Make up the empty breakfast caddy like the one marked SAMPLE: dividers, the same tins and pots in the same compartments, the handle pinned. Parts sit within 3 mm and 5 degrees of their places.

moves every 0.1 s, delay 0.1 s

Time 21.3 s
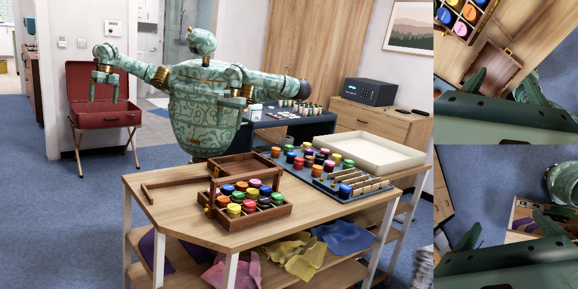C521 R381600607494598481559519579110e359557685 L523605575497599488415504553070e595563595

L561513484499506497462
L562513485499506496500
L563513487499505495500
L563513488499505495500
L563513490500506495500
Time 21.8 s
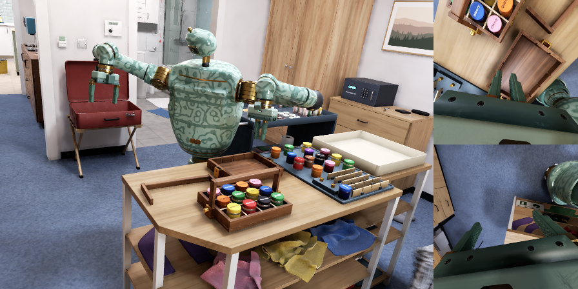C521 R381600607494598481559519579110e359557685 L556613569501599486422509562018e614576615

L564513491501506495500
L564513492501506495500
L564513493502505495500
L564513495502505495500
Re500500499 L564512496503506495500e506509519
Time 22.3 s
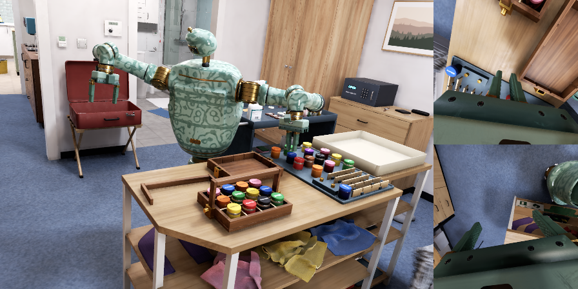C521 R381600607494598481559519579110e359557685 L590620565507599488430513570018e622582632

L565512498504506495500
L564513499504505495500
L565513500504505495500
L565512501505505495500
Re500500500 L565513502505505495500e499504497
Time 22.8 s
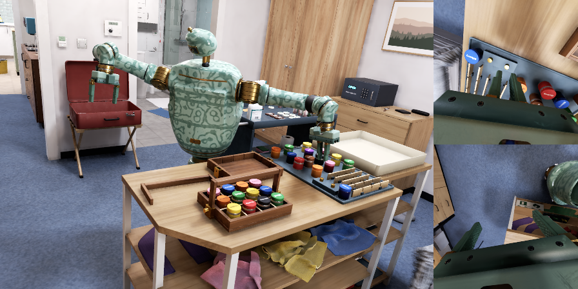C521 R381600607494598481559519578110e359557685 L624627565513599494439512578018e624585639

L564513502505505495500e497504493
L562513503506505494500
L555514503507504494500
L545514502508503495500
L529514502509501495500
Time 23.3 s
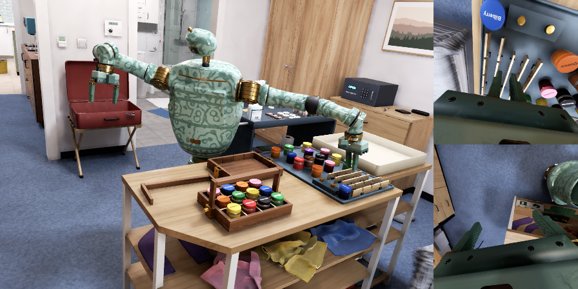C521 R381600607494598481559519578110e359557685 L657635568520598504446507584018e623584634

L515513502508499495500
L506507501505499497500
hold
hold
hold
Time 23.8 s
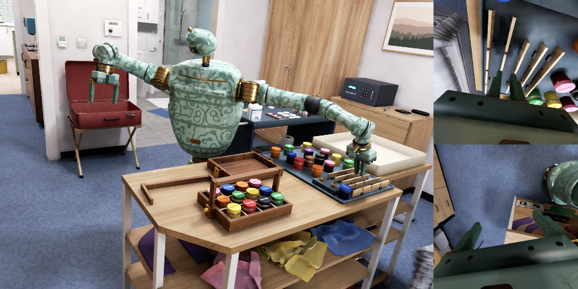C521 R381600607494598481559519579110e359557685 L665640569525596516447500585018e620582625

hold
L503508498
L506517495
L505523495
L502525497
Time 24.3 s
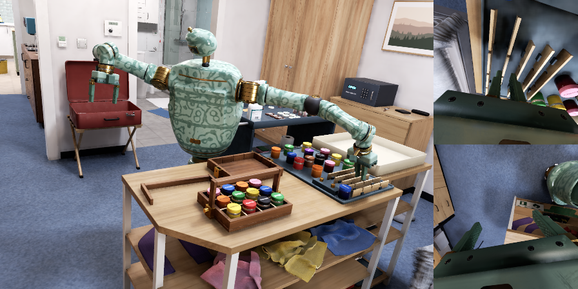C521 R381600607494598481559519579110e359557685 L666645568525596516447500585018e619582622

L500522500
L500516501
L500510500500501500500
L500505500500501500482
hold
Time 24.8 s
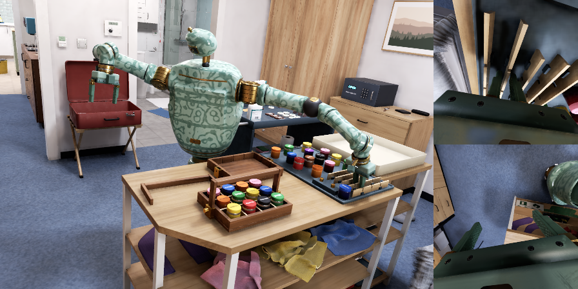C521 R381600607494598481559519579110e359557685 L667655567525595516447500585018e617584619

L500500501
hold
L500498500
L501488500
L500475500
L497461501
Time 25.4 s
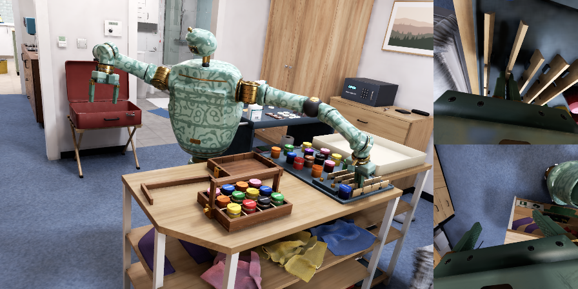C521 R381600607494598481559519579110e359557685 L667653567525596516447500585005e617584619

L491453500
L473458497500499500500
L454469495
L442482494
L436491494
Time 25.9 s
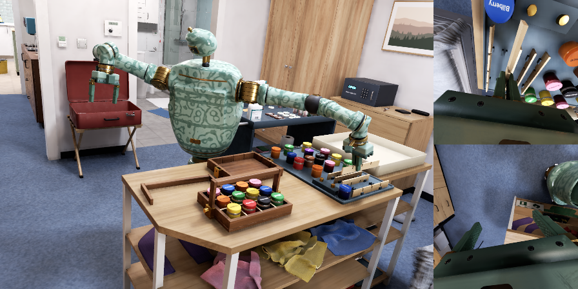C521 R381600607494598481559519578110e359557685 L656633566525596515447501585005e620582626

L434496495
L434497497500500502500
L434498500
L434499504
L434500507
